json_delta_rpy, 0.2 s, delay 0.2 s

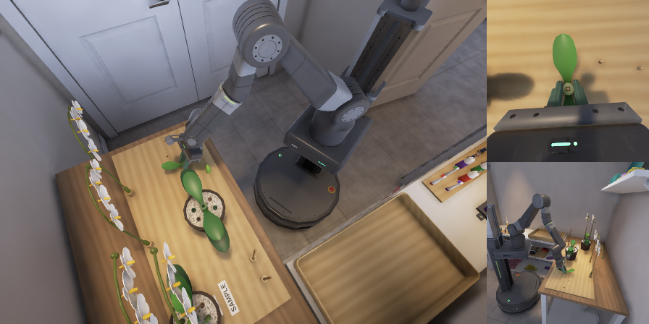R 509 -376 28, 42 -17 -89, -38 -92 -1, 21. Base. Camera 708 57 874, -37 -26 -89, -62 79 2

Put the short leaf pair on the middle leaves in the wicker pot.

{"arm": {"position": {"x": -0.1, "y": 0.3, "z": -0.1}, "grip": 0.00}}
